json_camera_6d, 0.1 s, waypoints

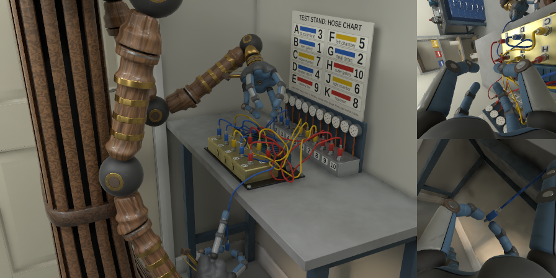R 63 354 1389, 41 -38 83, 91 14 -39, 22, tips 0 -21 163, 144 0 159, 0 21 163, -146 0 158. L 184 -97 1382, 12 83 -55, -74 44 51, 52, tips 0 36 179, 36 0 179, 0 -36 179, -36 0 179. Camera 1485, -3 -93 -38
{"right": {"position": [0.063, 0.354, 1.389], "rotation": [-0.036, -0.914, -0.404, 0.911, 0.136, -0.389], "gripper": 0.022, "thumb": [0.000, -0.021, 0.163], "index": [0.144, 0.000, 0.159], "middle": [0.000, 0.021, 0.163], "ring": [-0.146, 0.000, 0.158]}, "left": {"position": [0.184, -0.097, 1.382], "rotation": [-0.663, -0.348, -0.663, -0.739, 0.444, 0.506], "gripper": 0.052, "thumb": [0.000, 0.036, 0.179], "index": [0.036, 0.000, 0.179], "middle": [0.000, -0.036, 0.179], "ring": [-0.036, 0.000, 0.179]}}

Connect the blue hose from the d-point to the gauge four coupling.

{"right": {"position": [0.063, 0.354, 1.389], "rotation": [-0.034, -0.916, -0.400, 0.909, 0.138, -0.394], "gripper": 0.016, "thumb": [0.000, -0.017, 0.163], "index": [0.146, 0.000, 0.157], "middle": [0.000, 0.016, 0.163], "ring": [-0.145, 0.000, 0.158]}, "left": {"position": [0.184, -0.097, 1.381], "rotation": [-0.654, -0.345, -0.673, -0.746, 0.444, 0.497], "gripper": 0.052, "thumb": [0.000, 0.036, 0.179], "index": [0.037, 0.000, 0.179], "middle": [0.000, -0.036, 0.178], "ring": [-0.036, 0.000, 0.179]}}
